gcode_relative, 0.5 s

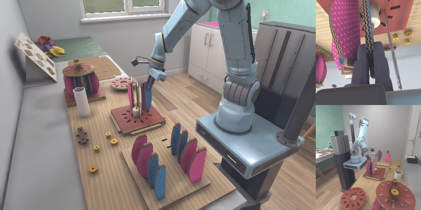R 372 -228 164, 39 0 -92, 0 100 0, 7. Base. Camera 677 475 540, -38 -76 -53, -89 45 0

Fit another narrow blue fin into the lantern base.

G91 G1 X0.1 Y-0.2 Z-13.2 A0.0 B0.0 C0.0 S4.4
